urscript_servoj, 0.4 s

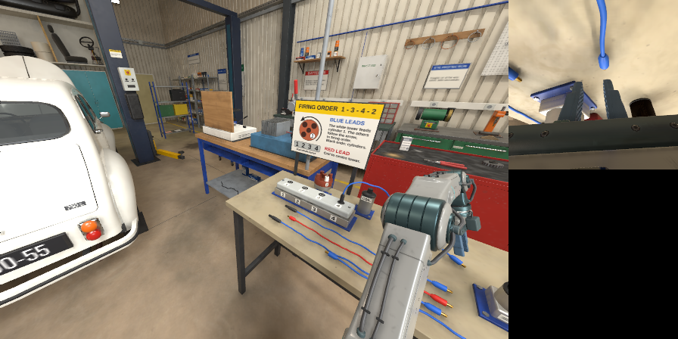R joints 39 44 -23 59 -10 83 -81, 372 -533 69, -40 -19 -90, 43 -90 0, 25. Torso joints 312. Base. Camera 16 147 536, 90 -3 -43, -4 -100 0
servoj([0.6853, 0.7623, -0.4051, 1.0307, -0.1811, 1.4527, -1.4172])
rq_move(196)
set_torso([0.312])
set_base([0.000, 0.000, 0.0000])

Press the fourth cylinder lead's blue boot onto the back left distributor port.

servoj([0.6920, 0.8159, -0.3943, 1.0568, -0.2089, 1.3474, -1.4495])
rq_move(206)
set_base([0.000, 0.000, 0.0003])
